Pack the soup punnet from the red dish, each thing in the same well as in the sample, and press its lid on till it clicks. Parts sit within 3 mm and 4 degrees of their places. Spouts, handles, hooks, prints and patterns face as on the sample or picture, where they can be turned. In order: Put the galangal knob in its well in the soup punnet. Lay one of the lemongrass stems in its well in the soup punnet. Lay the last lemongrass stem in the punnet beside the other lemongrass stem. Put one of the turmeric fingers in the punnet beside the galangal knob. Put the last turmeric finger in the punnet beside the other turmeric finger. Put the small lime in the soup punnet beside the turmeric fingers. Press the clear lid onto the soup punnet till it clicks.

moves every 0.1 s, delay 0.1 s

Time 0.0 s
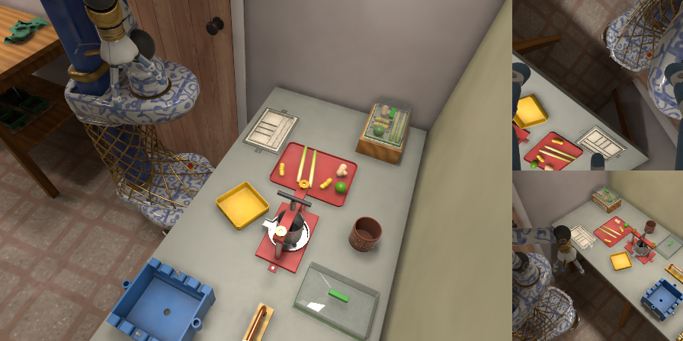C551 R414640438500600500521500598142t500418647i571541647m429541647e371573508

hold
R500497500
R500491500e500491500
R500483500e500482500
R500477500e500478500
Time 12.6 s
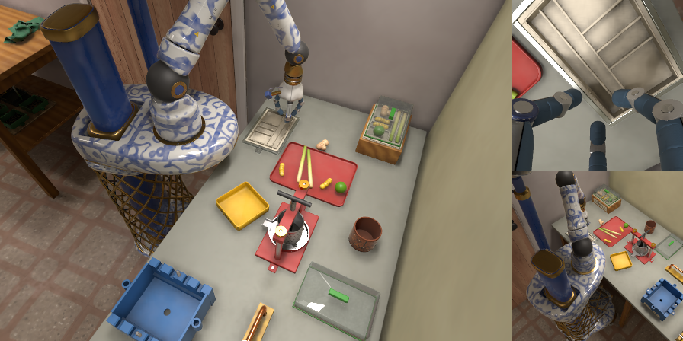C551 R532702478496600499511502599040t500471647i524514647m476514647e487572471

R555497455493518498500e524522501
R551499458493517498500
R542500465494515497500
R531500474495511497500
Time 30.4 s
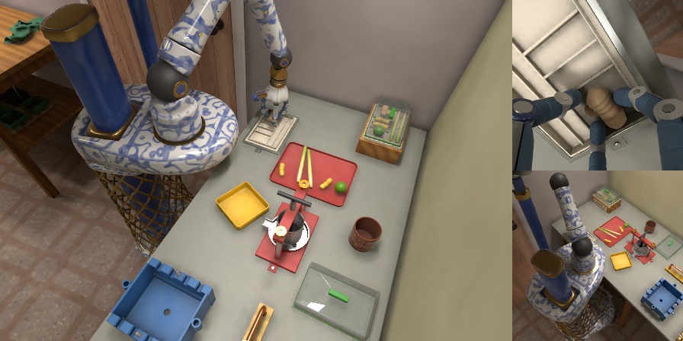C551 R518714490494600496501504600038t500473647i524514647m478513647e486579480

R498498501
R499496500
R500494500
R500488500
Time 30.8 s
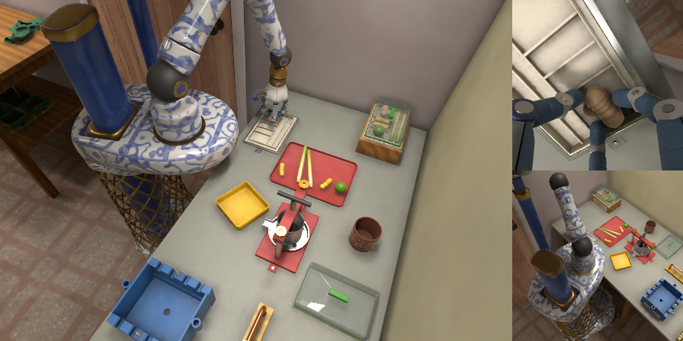C551 R517713490494600497501504600036t500474647i523513647m478513647e486578480

R500482499500500499500
R501480496501500498500
R502481493501500498500
R503486491502500497500
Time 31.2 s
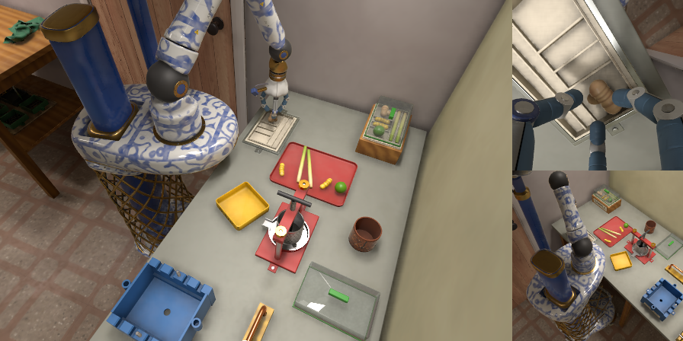C551 R518705489496600498501502600036t500474647i523513647m478513647e482573478

R502492491502500497500
R501497493501500498500
R501499497
R501500499
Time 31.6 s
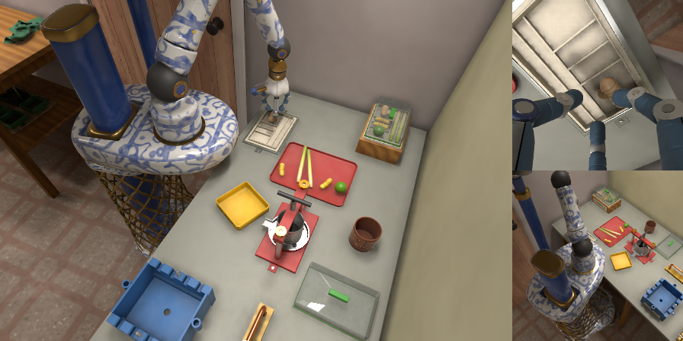C551 R518702486500600500501500600036t500474647i523513647m478513647e480569473

hold
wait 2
R499501502500499500500
R499502504500498500500
R498505508500496499500
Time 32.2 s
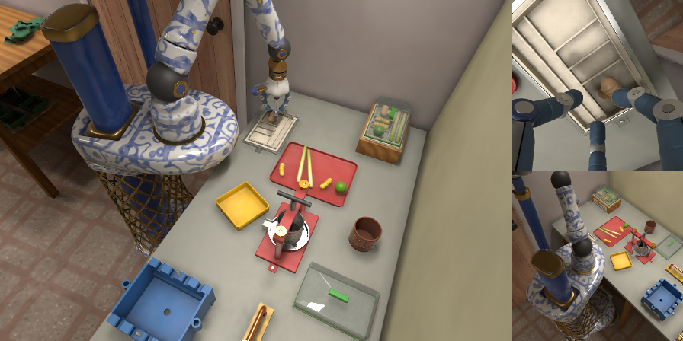C551 R519702486500600500501500600036t500474647i523513647m478513647e480569473

R497507511501495499500
R498506510501495500500e500505507
R499503505e499504506
R499501502500499500500e500502503
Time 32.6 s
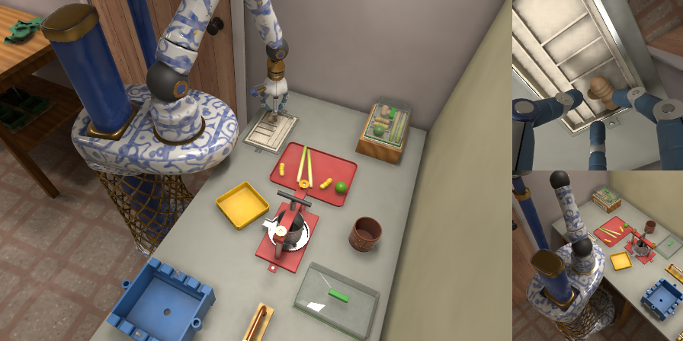C551 R518705490500600500494500600036t500474647i523513647m478513647e481571476

Re501500500
hold
hold
R500504500t500499500i501501500m499501500
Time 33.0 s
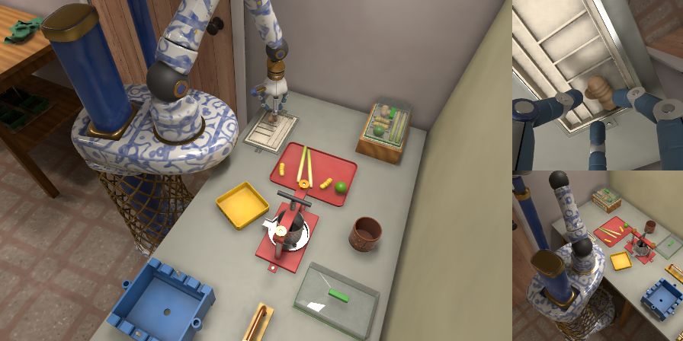C551 R518705491500600500493500600036t500474647i523513647m478513647e481571476

R500508500
R500512500
R499514500
R499513500
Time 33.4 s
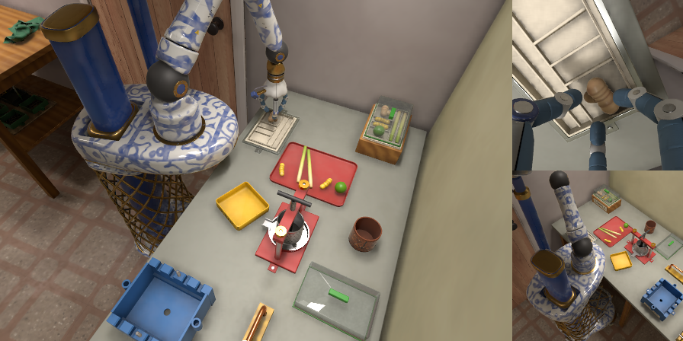C551 R518709491500600500493500600038t500473647i524514647m477514647e483573477

R500511500
R500508500
R500505500
R500502500
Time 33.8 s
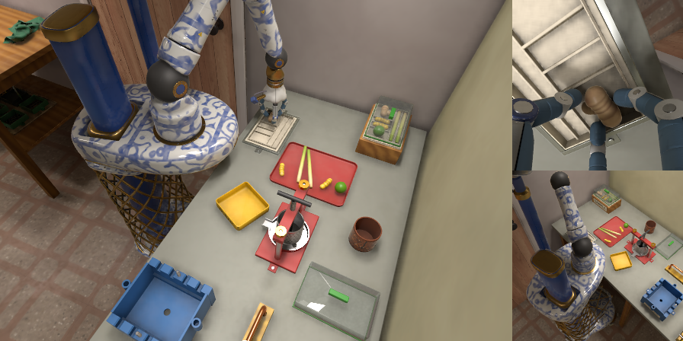C551 R517714491500600500493500600039t500473647i524514647m477514647e486577479

hold
hold
Rt500503500i498499500m503498500
Rt500505500i496498500m504497500
Rt500505500m504497500
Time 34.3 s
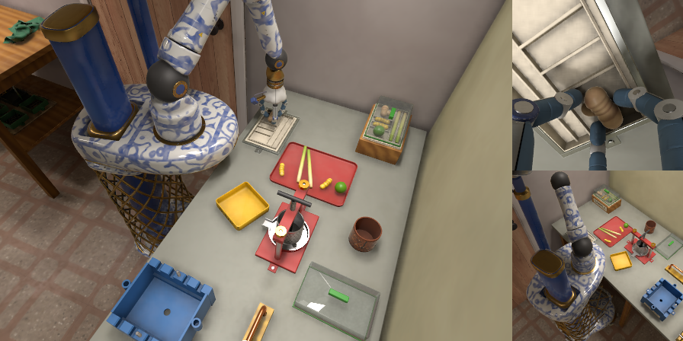C551 R517714491500600500493500600036t500474647i523513647m478513647e486577479

Rt500503500i498499500m505497500
Rt500499500i500500499m505497500
Rt500504498i495496498m504498498
Ri494496497
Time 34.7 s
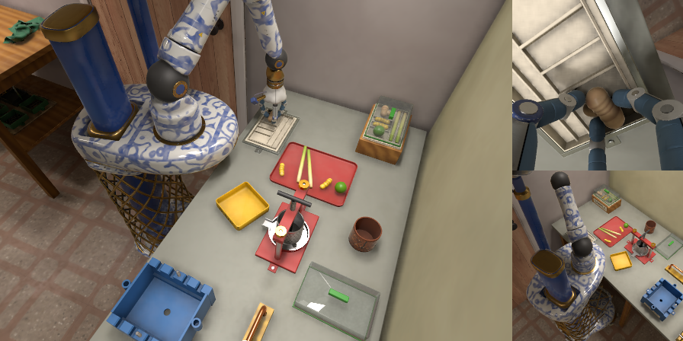C551 R517714491500600500493500600032t500476647i523513647m482510647e486577479

Rm502500498
Ri494496498
Ri495496498
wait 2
R499499499500501500500
